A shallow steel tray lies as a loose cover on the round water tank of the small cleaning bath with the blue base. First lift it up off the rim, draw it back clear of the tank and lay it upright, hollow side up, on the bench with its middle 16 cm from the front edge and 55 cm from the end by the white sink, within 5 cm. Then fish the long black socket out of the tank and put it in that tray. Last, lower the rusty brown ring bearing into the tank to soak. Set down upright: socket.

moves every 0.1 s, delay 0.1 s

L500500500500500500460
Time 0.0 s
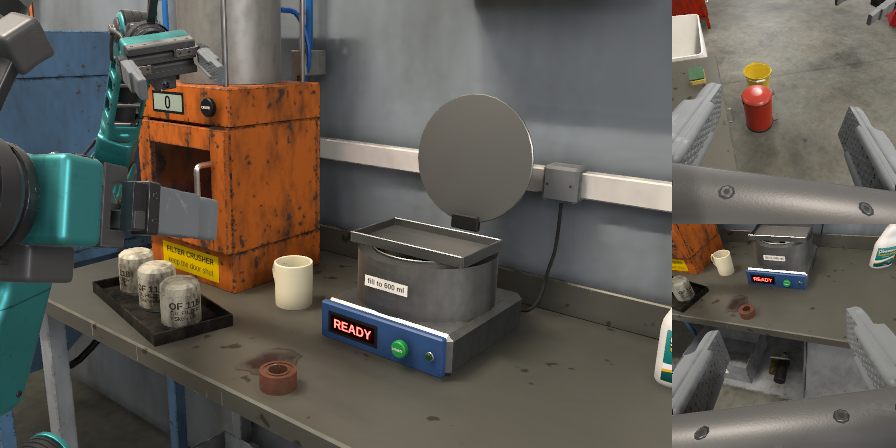C516 R466534370537532587593489464094e414581309 L449516476549530418413515453094e396563548

L503502503500498501460
L507504507500496502460
L512508513500492504460
L516511519499488505463
L520514524499486506500
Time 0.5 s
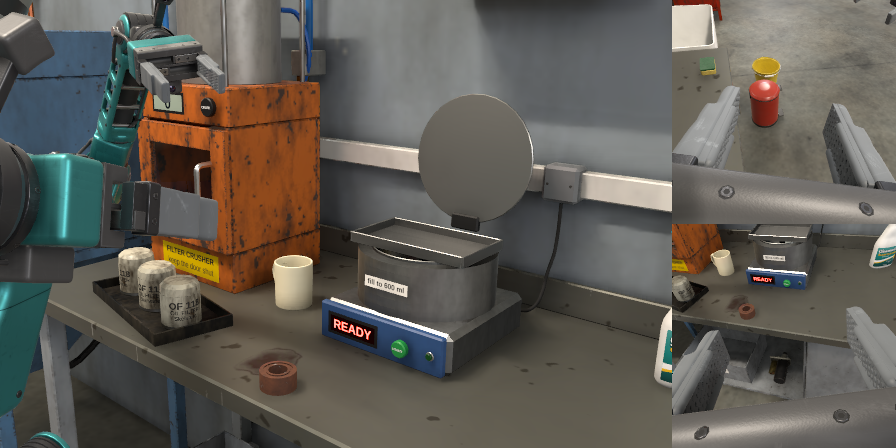C516 R466534370537532587593489465094e414581309 L453518480555532423417511445063e393563548

L522516526500485507500
L523516527500484508500
L523515527499483508500
L523516527499484508500
L523516527500484507500
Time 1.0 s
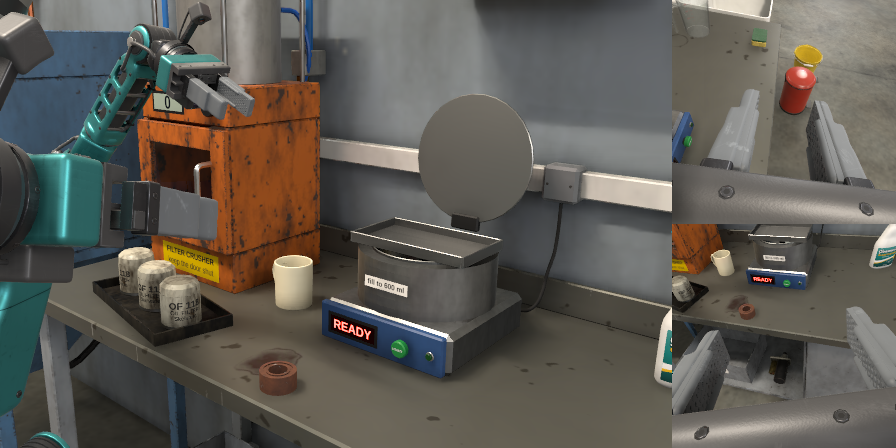C516 R466534370537532587593489465094e414581309 L465527495570540441436499423040e383562545

L522516527500484507500
L521516527500484507500
L522516528500483508500e495485499
L522516528499483508500e498485500
L521516527499484507500
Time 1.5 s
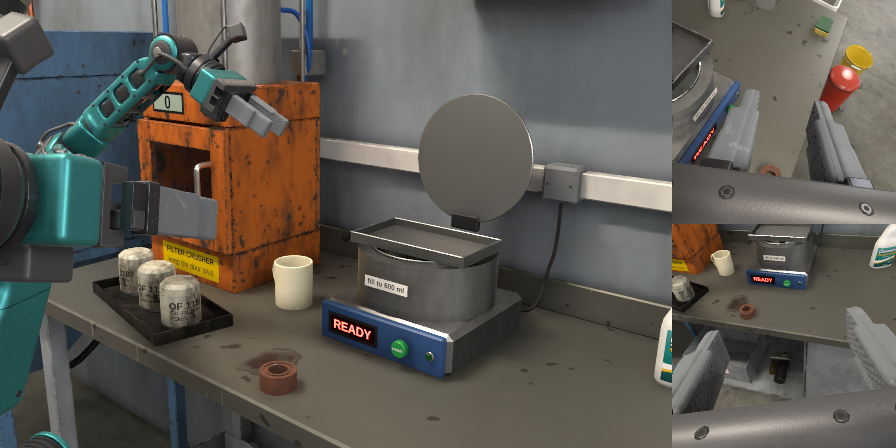C516 R466534370537532587593489465094e414581309 L477536510579550464464491407040e378555544

L520516527500484507500
L520516527500484507500
L521516527499484508500
L521516527499484508500
L520516527500484507500
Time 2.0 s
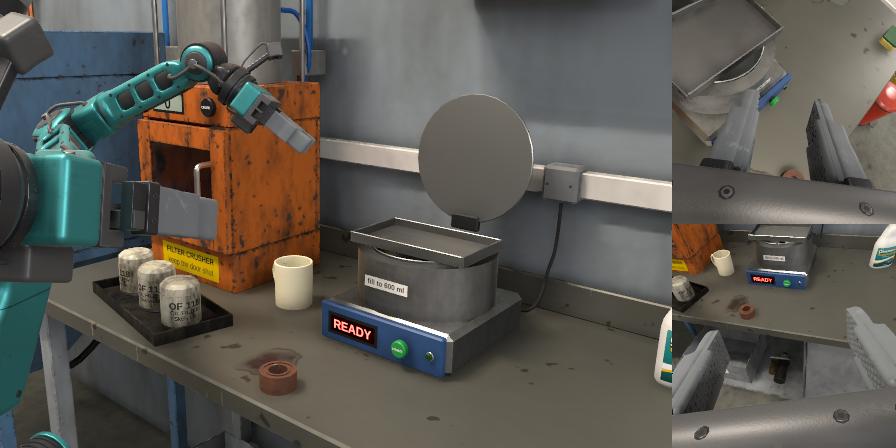C516 R466534370537532587593489464094e414581309 L489545526578562487495486401040e380544544

L520515527500483507500
L519515527500483507500e520484503
L519516527500484507500
L519517527499484507500
L518517526499484507500
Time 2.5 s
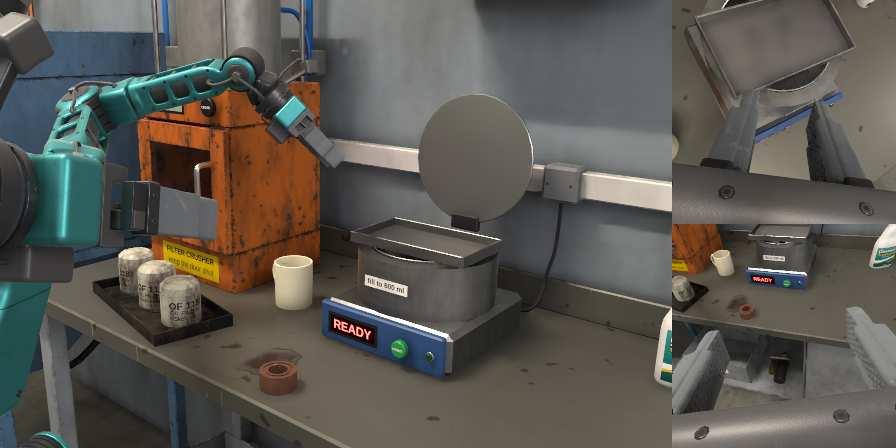C516 R466534370537532587593489464094e414581309 L498553539570571508524487404040e390534545

L518517526500484508500
L518517526500484508500
L518518525500484507500
L517518524500484507500
L517519524500484507500
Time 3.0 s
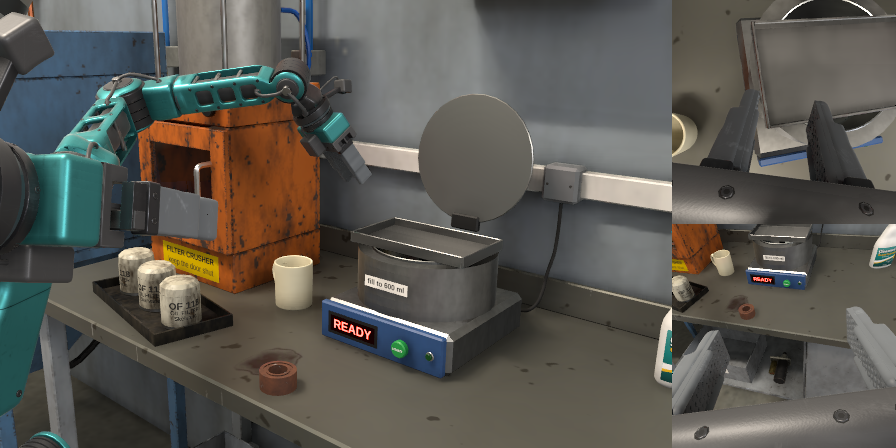C516 R466534370537532587593489464094e414581309 L509564555551581527557492418040e407531547

L516519523500485507500
L514518521499486506500
L511514516500489505500e528521499
L508510511500492504500
L504506507500495502500
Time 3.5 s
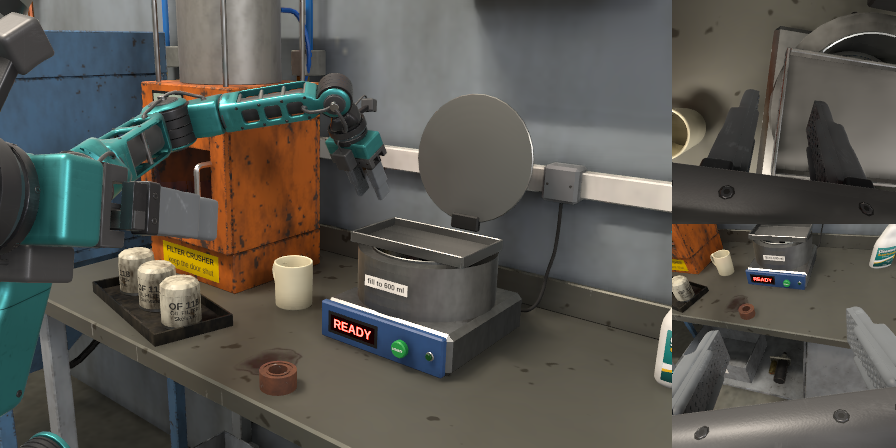C516 R466534370537532587593489464094e414581309 L517573566533587537576499435040e425538547

L501502503
hold
hold
L500502500
L501509500
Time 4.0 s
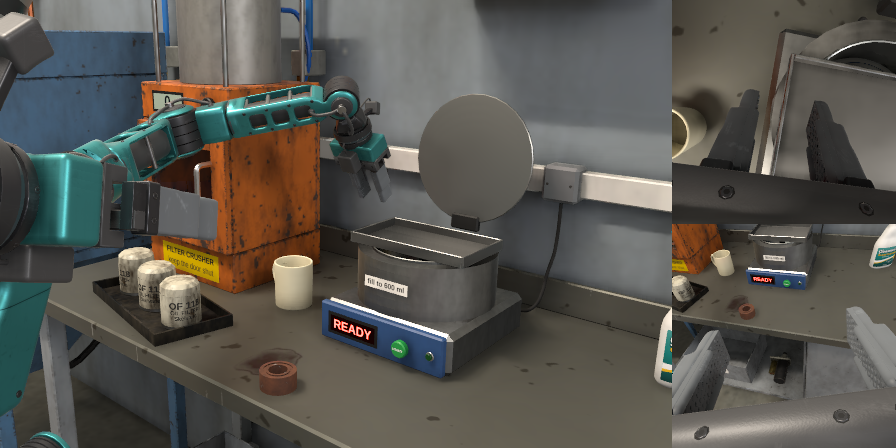C516 R466534370537532587593489464094e414581309 L517574567531587538578500437040e428541547

L502517499500501500500
L503523499
L503524499500501500500
L502521499
L500517500
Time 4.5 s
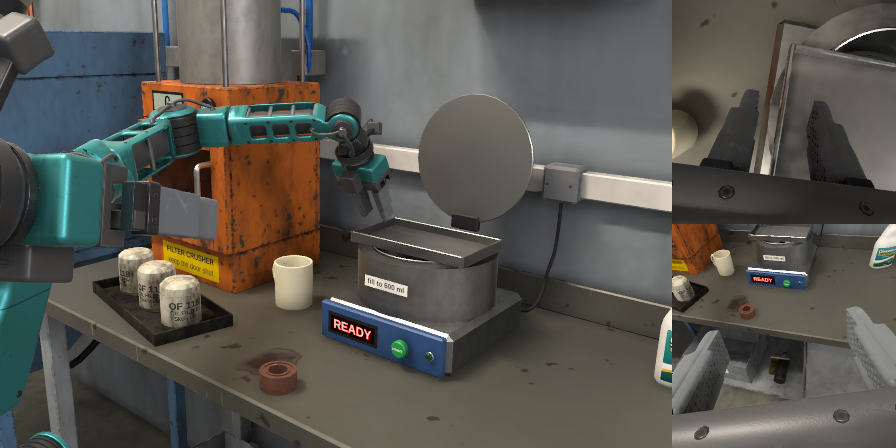C516 R466534370537532587593489465094e414581309 L519585567531587538577500436040e428541547

L500509500
hold
L500500500
hold
L500500500500500500460
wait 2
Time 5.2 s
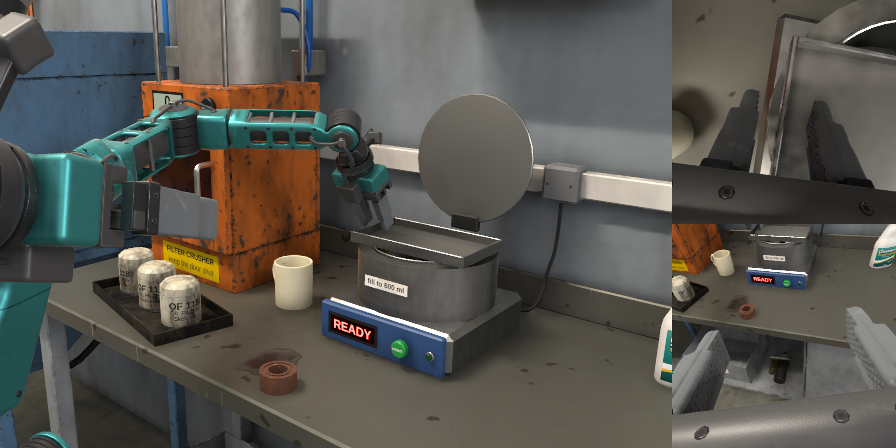C516 R466534370537532587593489465094e414581309 L519588567531587538577500436040e428541547

hold
hold
hold
hold
hold
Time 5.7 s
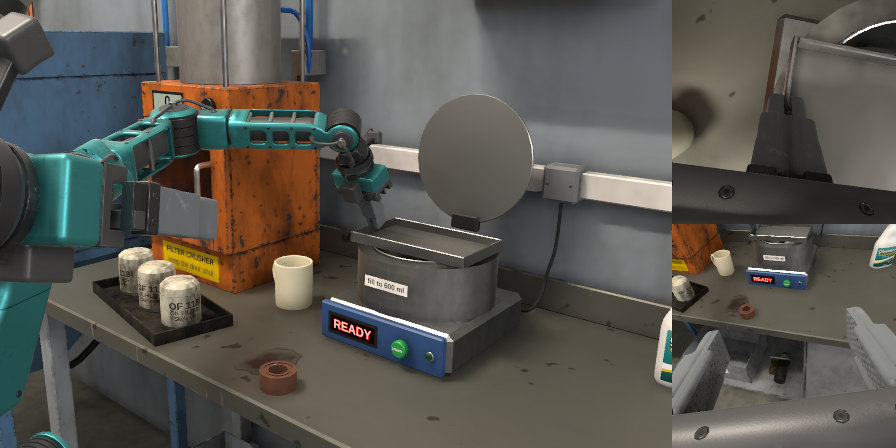C516 R466534370537532587593489465094e414581309 L519588567531587538577500436004e428541547

L500499500
L499494500
L499488499
L500481499
L499479499
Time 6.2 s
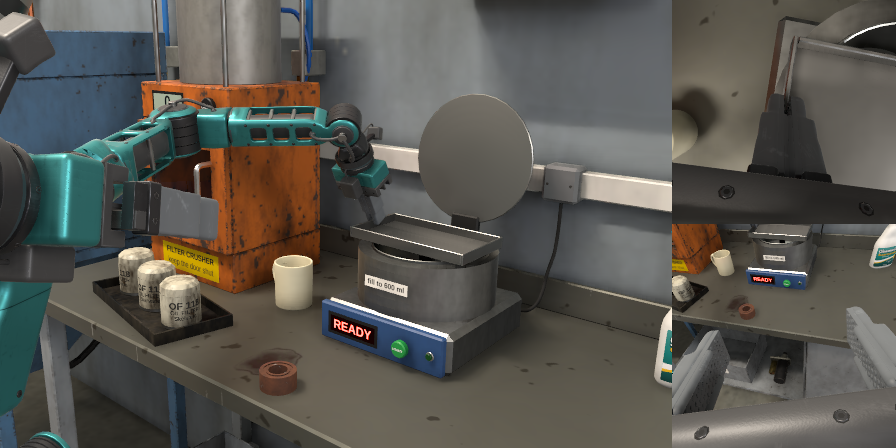C516 R467534370537532587593489465094e414581309 L518585567530587538577501436003e428541547

L499481499
L500485499499500499500
L500492499
hold
hold
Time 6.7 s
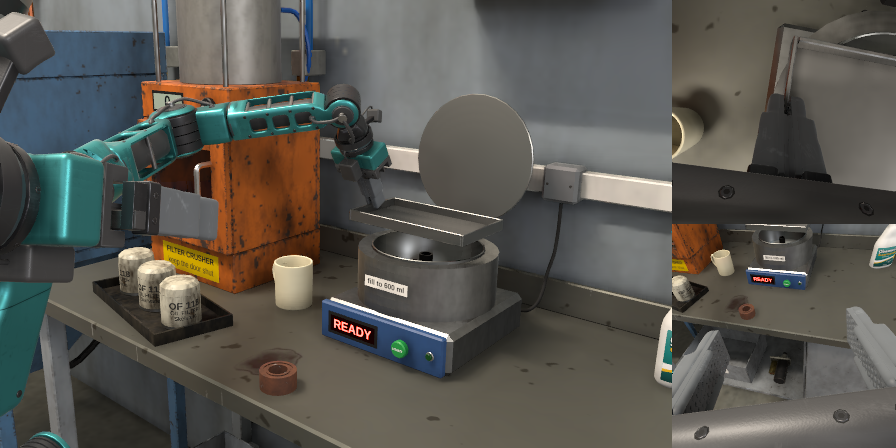C516 R467534370537532587593489465094e414581309 L518578567531588538577501436003e428541547

hold
L497499491
L493499480
L488498469
L484499461499500499500
L482499455
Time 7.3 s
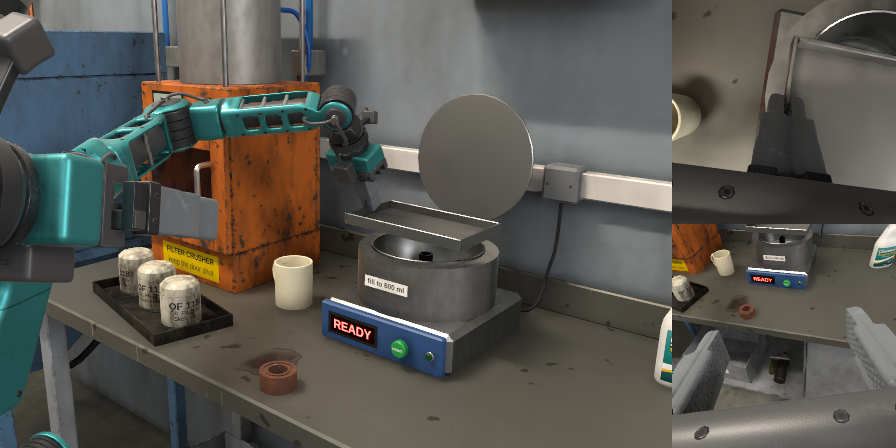C516 R467534370537532587593489465094e414581309 L515578559531587538577501436003e425538547

L481499452
L481500450e498502501
L482501450
L486504450
L491509449
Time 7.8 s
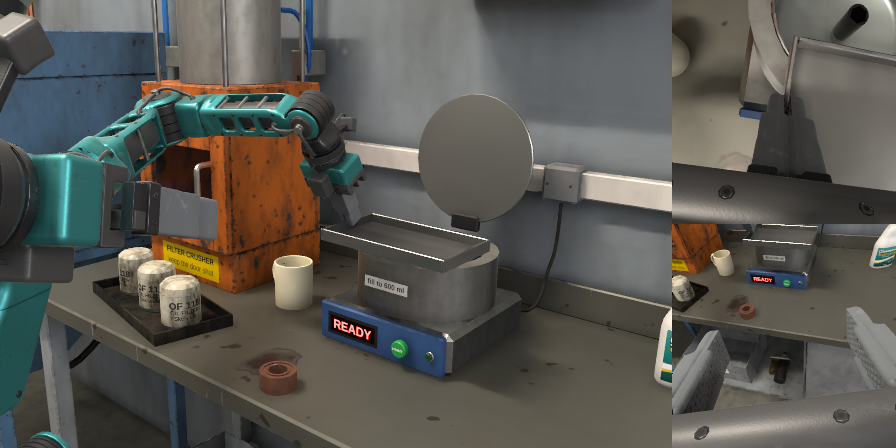C516 R466534370537532587593489465094e414581309 L505578532531587538577500436003e423536547

L498516450
L506522453
L514527458e546561477
L520530462499500499500e538542474
L524532467e530523476
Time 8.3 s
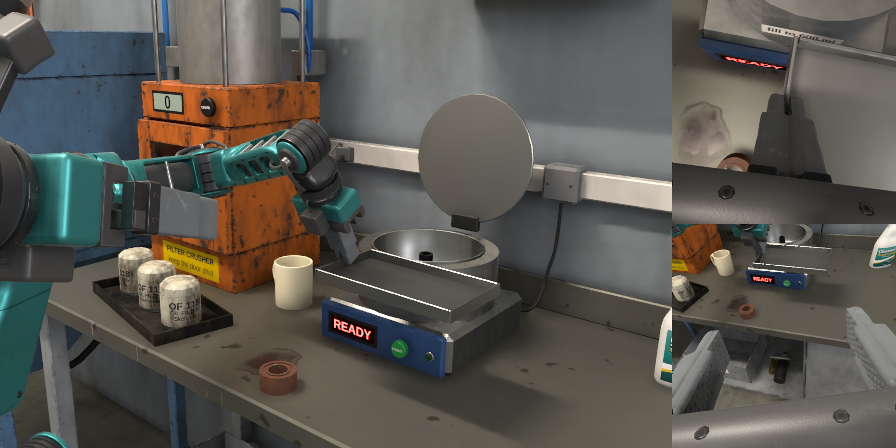C516 R466534370537532587593489464094e414581309 L504586509531587538577500436003e444562541

L527534472499500499500e525516477
L530535475e522517477
L530536475e520514477
L528537477e518514477
L525538480e514516478
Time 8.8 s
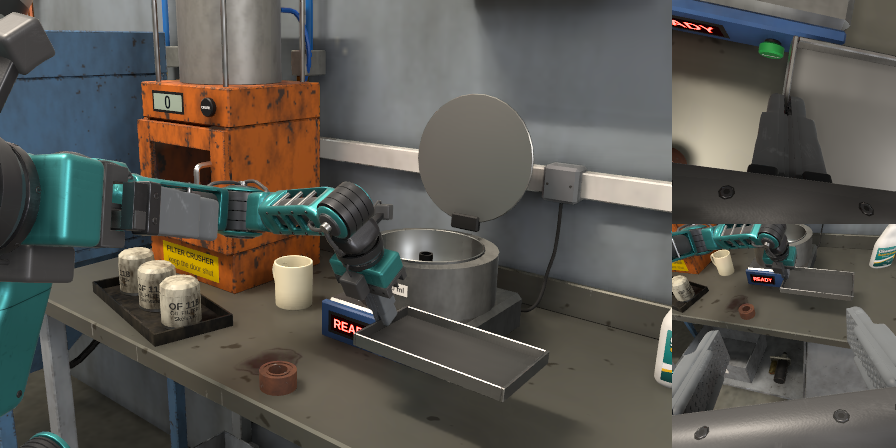C516 R467534370537532587593489464094e414581309 L521607491530587538578501437003e459573527

L517539486e507516484
L510537493e501513491
L504530498
L501522500
L500515500
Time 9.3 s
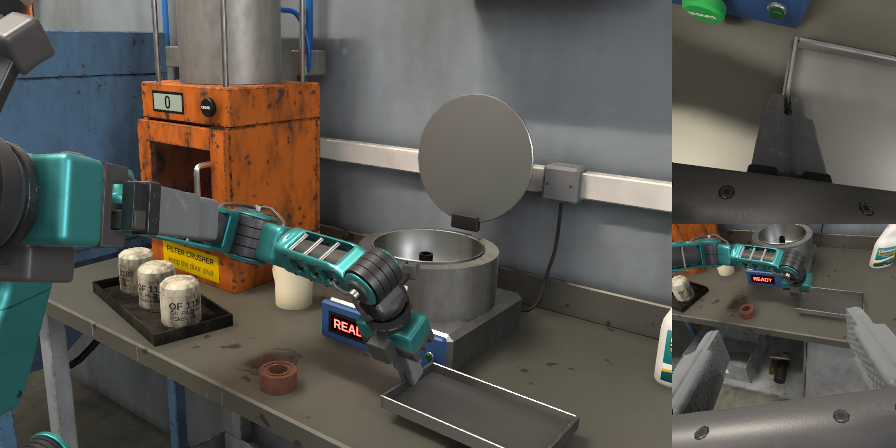C516 R467534370537532587593489464094e414581309 L529627484531587538577500437003e463581518

L500510500
hold
hold
hold
L500500501501500501540
L500499501501500501540
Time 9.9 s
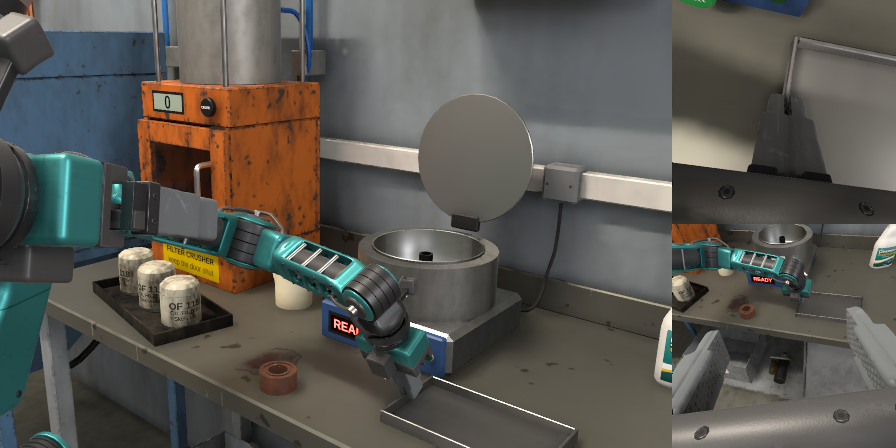C516 R466534370537532587593489465094e414581309 L529632484532587537577499437003e462582519

L500498500500500500540
L499496500500500500540
L500489500500500500538
L501480501500501500500
L501468504500503500500
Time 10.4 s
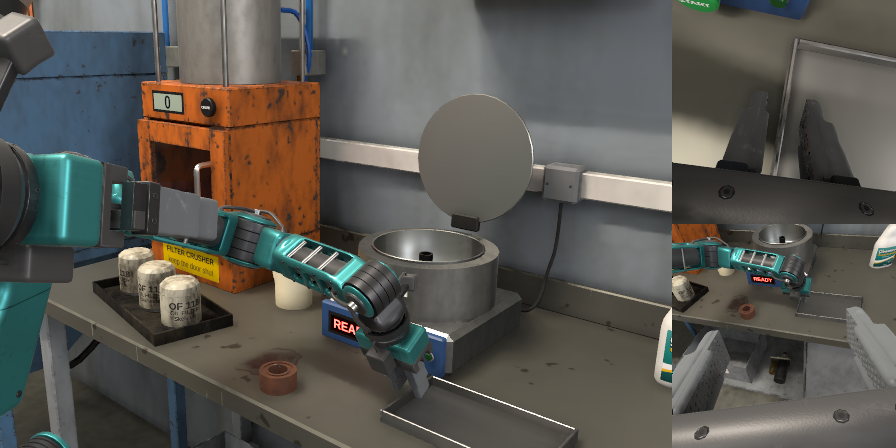C516 R466534370537532587593489465094e414581309 L529629484531587537577500436032e463582519

L501457507500504500500
L502452509500504500500
L502449511501504500500
L502449513501504500500
L503450517500504500500
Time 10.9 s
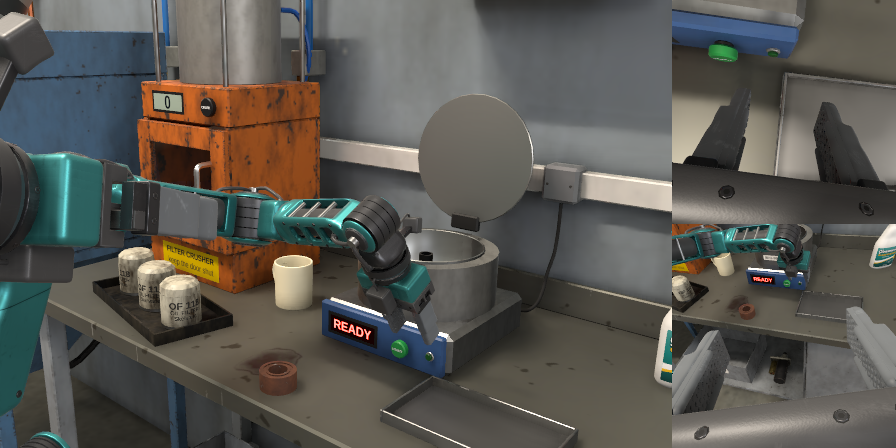C516 R466534370537532587593489465094e414581309 L530606488534587536573500431052e463573523

L505455524500505500500
L506460532500506500500
L507470540500505500500
L508480546500505500500
L509490550501505500500
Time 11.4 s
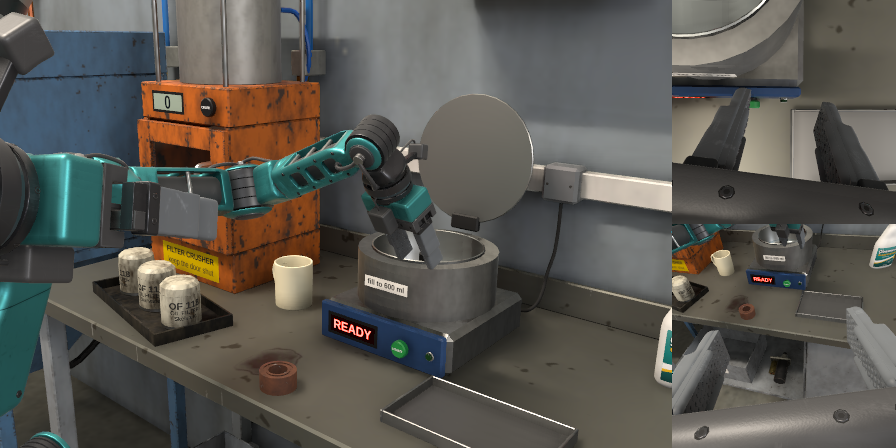C516 R466534370537532587593489465094e414581309 L532583503537587532566499425052e460563529

L509497552501504500500
L508502552500504500500
L509504551500505499500
L508507548500504499500
L507510543500503499500
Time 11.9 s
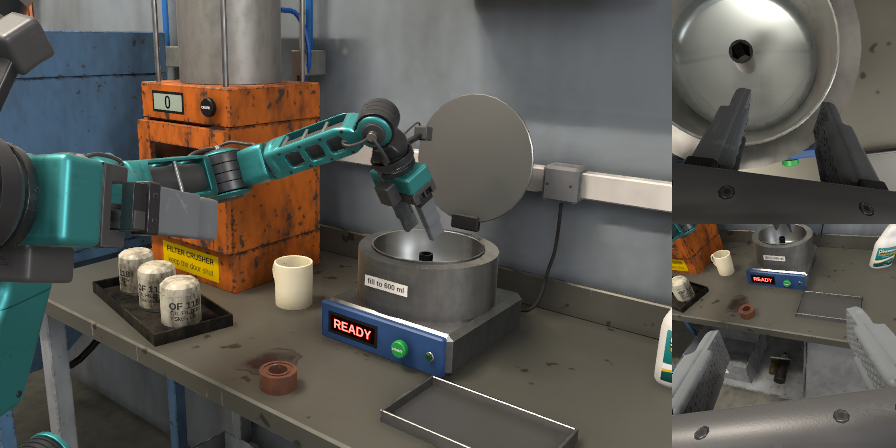C516 R466534370537532587593489465094e414581309 L537581532540587529558500419052e449558538

L506510532501503500500
L504508521501502500500
L502504510
L500501503
hold
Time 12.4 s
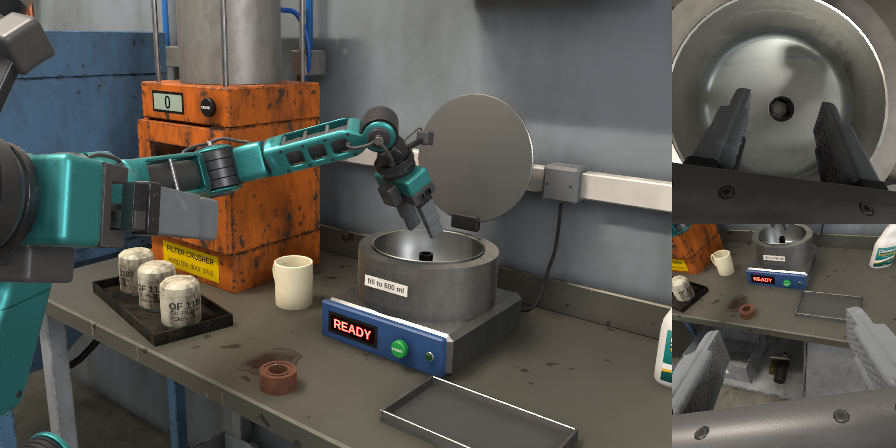C516 R466534370537532587593489465094e414581309 L540585547542587527555500416052e446557540

hold
L501507500
L503515501
L504521502500501500500
L505524501
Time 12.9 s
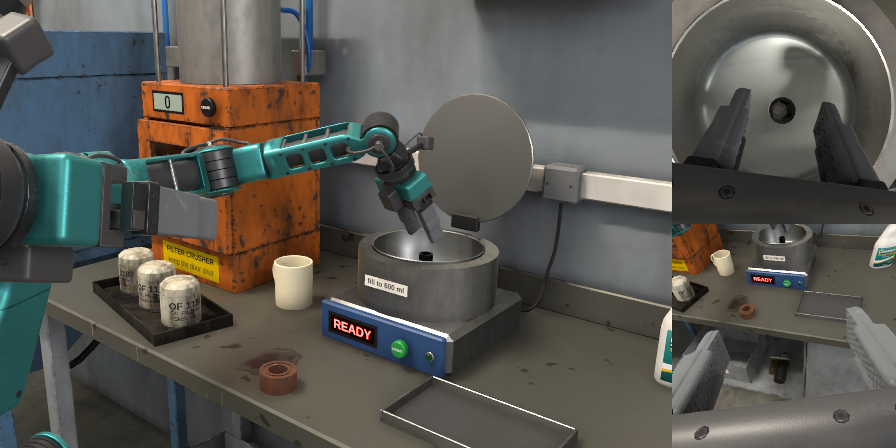C516 R466534370537532587593489465094e414581309 L540587547542587528555500416052e446558540

L504523501
L503521500
L501517500
L500513500
L500508501
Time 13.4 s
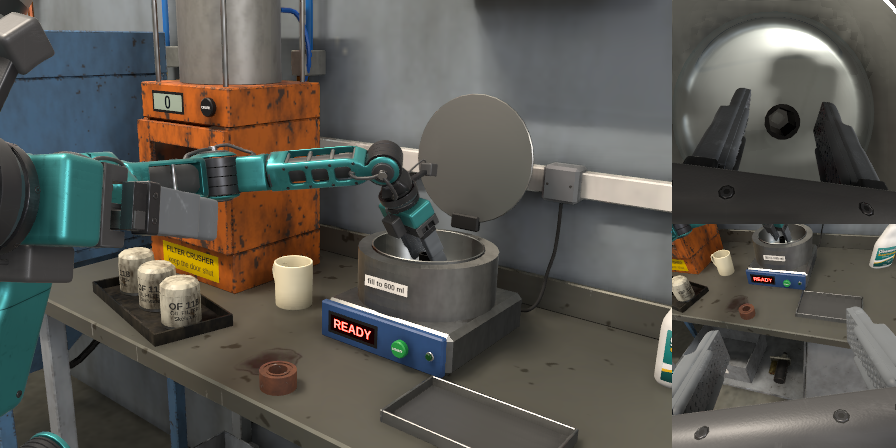C516 R466534370537532587593489465094e414581309 L542600548542587527554500416052e446560540

hold
L500500500
hold
L500499500500500500460
L500499500500500500460
L500500500500500500460
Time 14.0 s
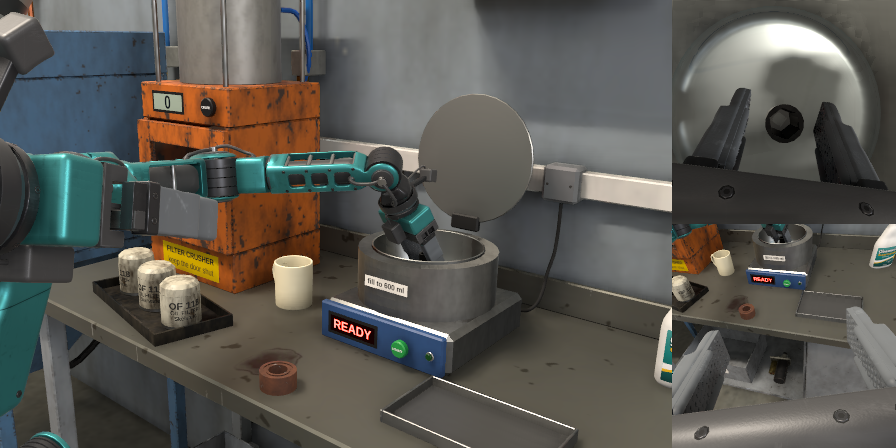C516 R466534370537532587593489465094e414581309 L542602548542587527554500416049e446560540

L500500500500500500460
L500500500500500500464
hold
L500499500
L500491500
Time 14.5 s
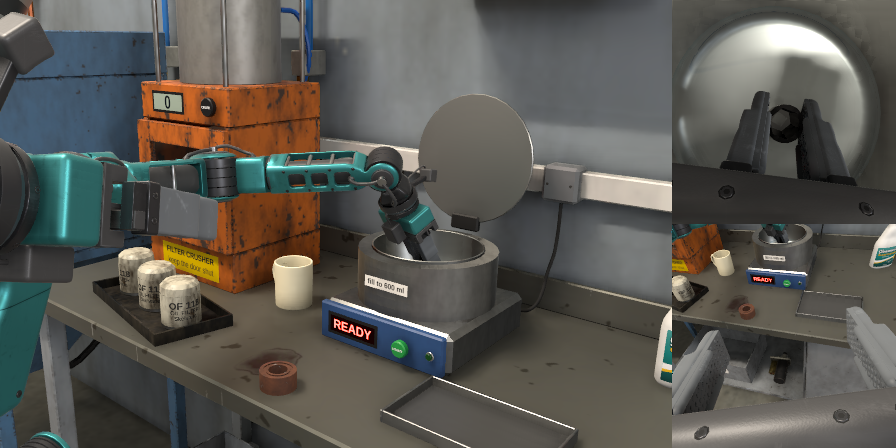C516 R466534370537532587593489465094e414581309 L542602548542587527554500416024e446560540

L500479500
L500466499
L500456498
L500454494
L501458489
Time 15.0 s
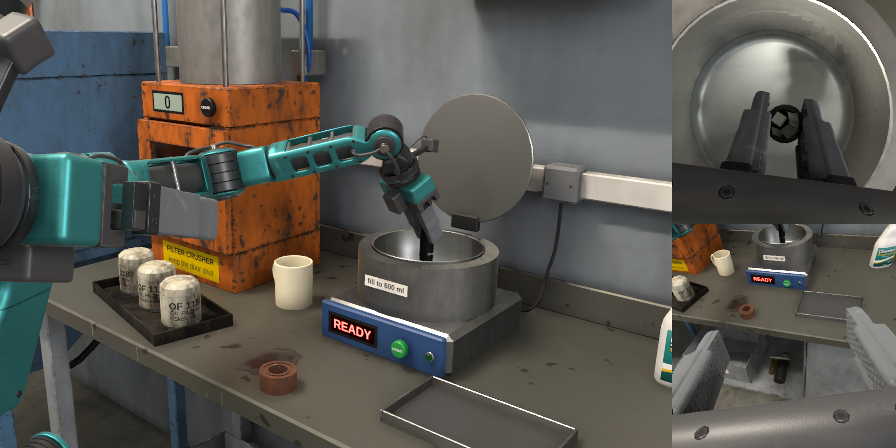C516 R466534370537532587593489464094e414581309 L542586548542587527554500416024e447559539

L502469487
L502481487
L501492492
hold
hold
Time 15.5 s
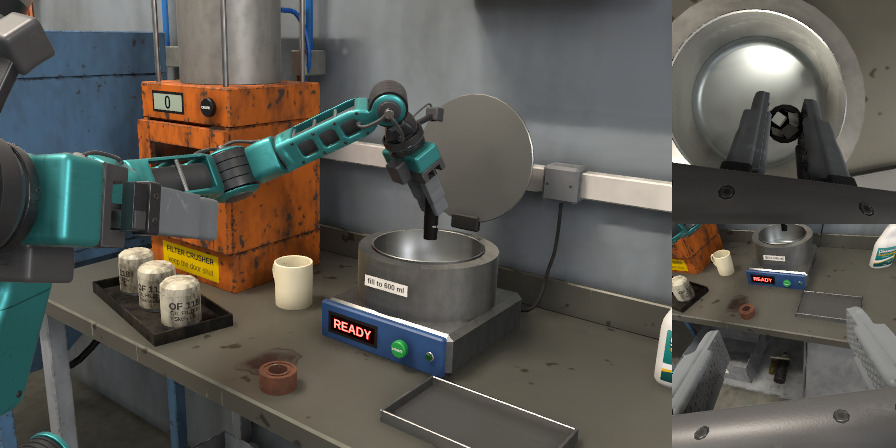C516 R467534370537532587593489465094e414581309 L543574542542587527554500416024e453558535

hold
hold
hold
L501499490500501500500
L502498479500503500500
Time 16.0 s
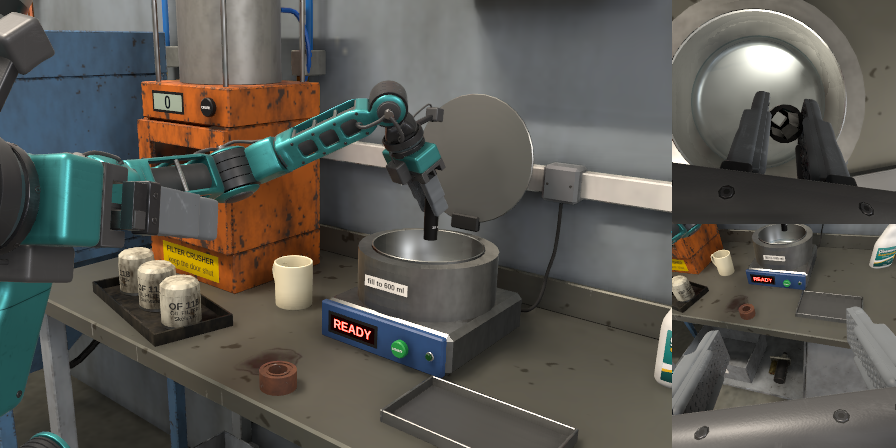C516 R466534370537532587593489464094e414581309 L543574542542587527554500416024e453558535

L503497466500505500500
L503497456500506500500
L504497450500507500500e513501489
L504498447500508500500
L504501446500508500500
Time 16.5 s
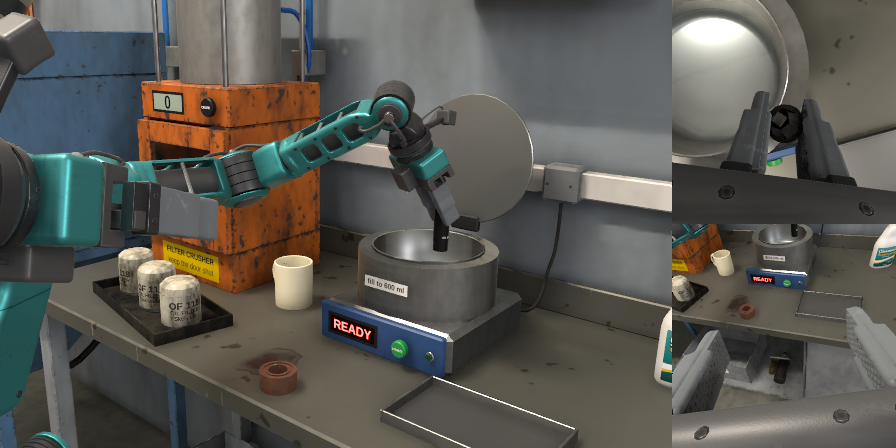C516 R467534370537532587593489465094e414581309 L545573519545586523545500411024e458559531

L504506447499508500500
L503514449499509500500
L502522452500509500500
L502529456500508500500
L501534460500508500500
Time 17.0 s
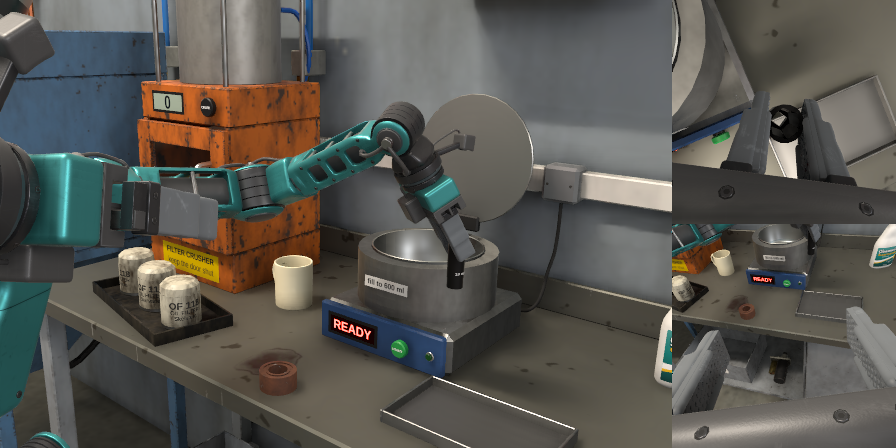C516 R466534370537532587593489465094e414581309 L547581491548587515530500404024e466563523

L500538464500508500500
L500540466500508500500
L500541468500507500500
L500542471500507500500
L500541480500505500500
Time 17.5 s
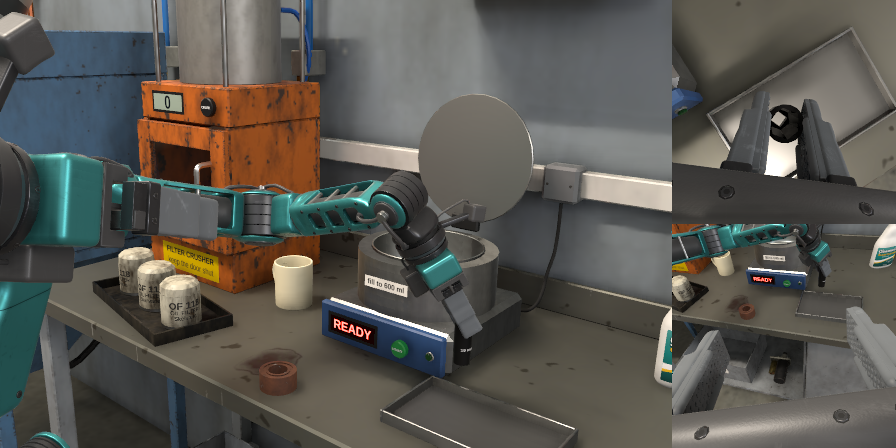C516 R467534370537532587593489464094e414581309 L547603472549587508516500401024e468572517

L500537489499503500500
L500529496
L500521499
L499515500
L499510500
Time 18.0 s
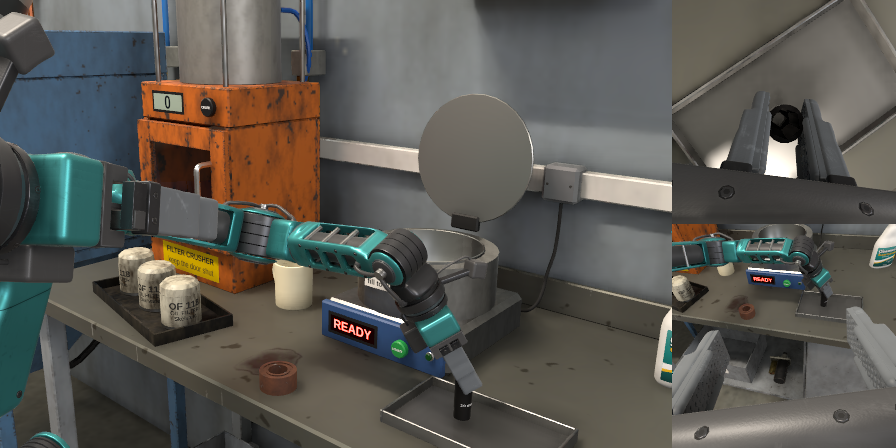C516 R466534370537532587593489464094e414581309 L547620467549587505512499401024e467579515

hold
hold
hold
L500500501500500500540
L500499501500500500540
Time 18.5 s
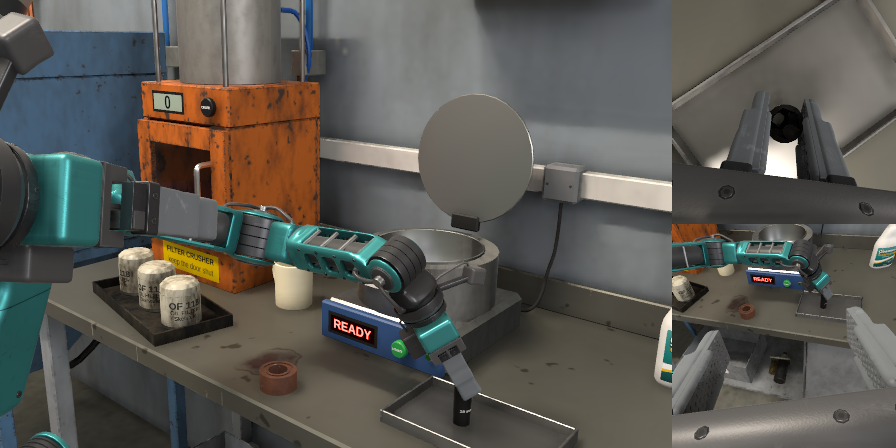C516 R466534370537532587593489465094e414581309 L547621467550587505512499401024e466580515

L500498500500500500540
L501496500500499500540
L500488500500497500539
L499479501500494501500
L493469502499490501500
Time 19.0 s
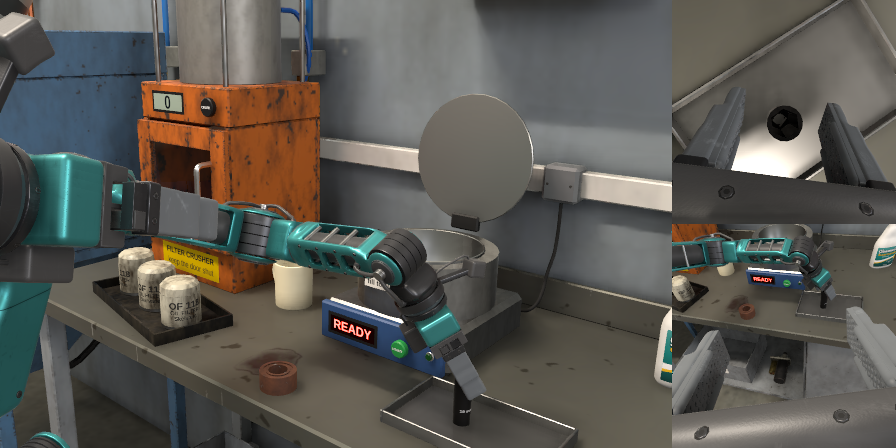C516 R466534370537532587593489465094e414581309 L547618468550587507515500401064e467579515

L485461504499487502500
L475458506499485502500
L466460507499484502500
L461462508499484502500e499483509
L459464509499484502500e498474513
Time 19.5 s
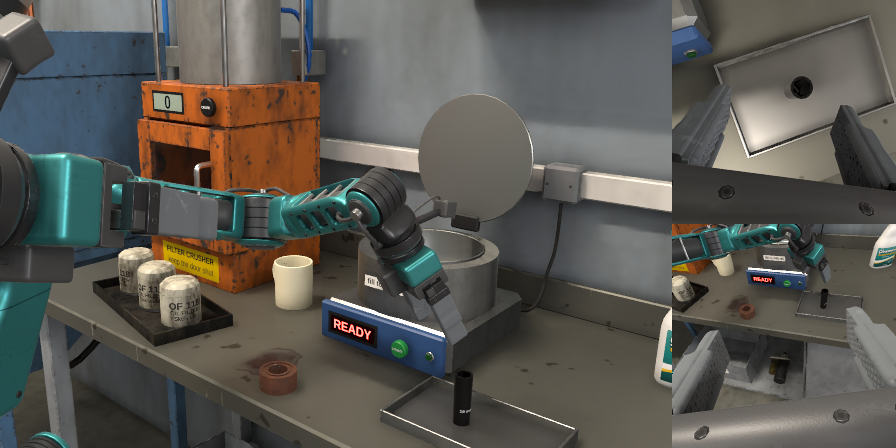C516 R466534370537532587593489465094e414581309 L534596470544588517540498408081e469573516

L456469511499483502500e496470515
L453474514499483503500e492470518
L450482516499482503500e487465521
Re500500500 L448490517499482503500e482464523
Re500500500 L449500519499481503500e478472523
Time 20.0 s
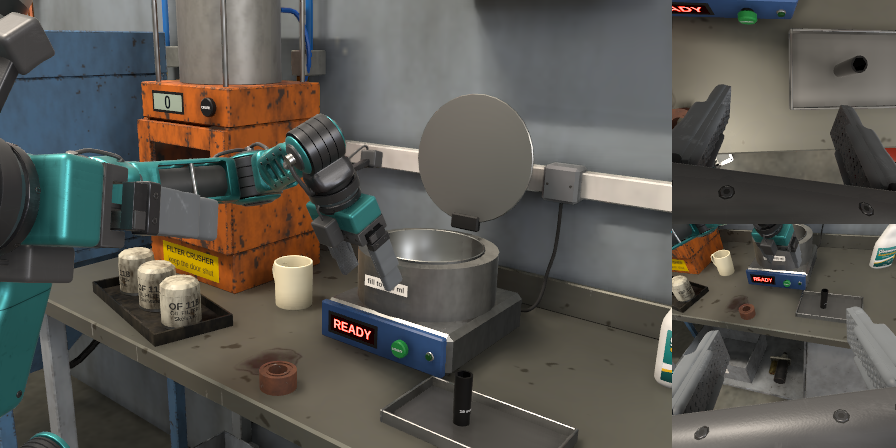C516 R466534370537532587593489465094e414581309 L509582477534590528567498426081e464557525

L451511520499482503500e476484521
L457523519499487503500e475498521
L463533518499493502500e473506520
L470542516
L476546514
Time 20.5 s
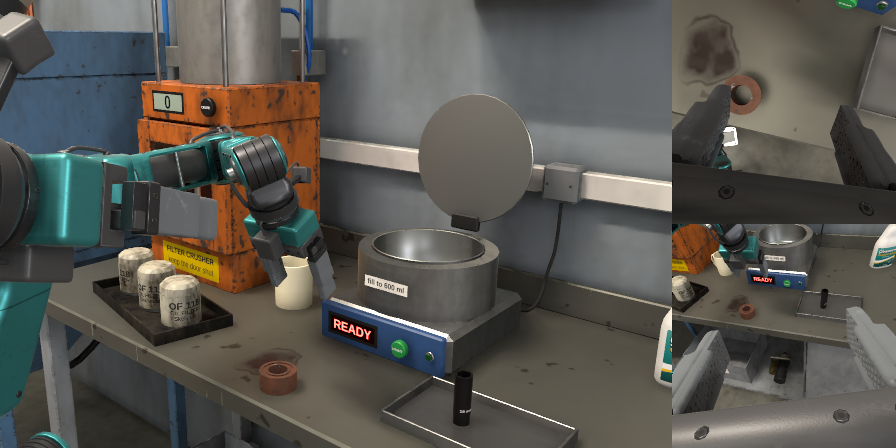C516 R466534370537532587593489465094e414581309 L486593487524591534582499443081e451551537

L481546513
L485542511
L489532508
L493521505
L497511503
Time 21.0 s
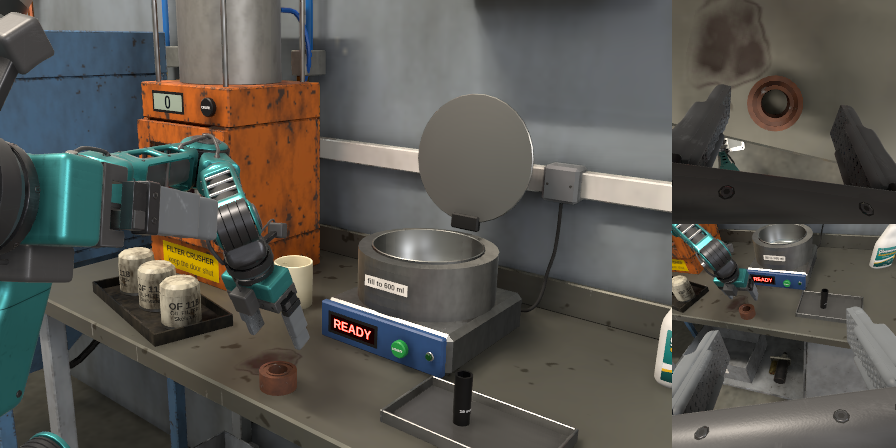C516 R466534370537532587593489465094e414581309 L477615493523591534582500443081e440554543

hold
L500500500
hold
L500501500
L500507500
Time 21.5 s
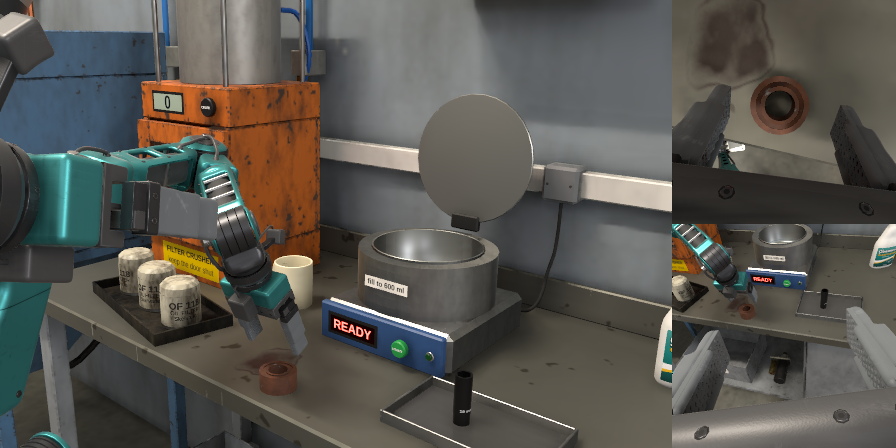C516 R466534370537532587593489465094e414581309 L476616494523591533582500443081e439555544

L501514501
L502519502
L501523502
L501522501
L500519501
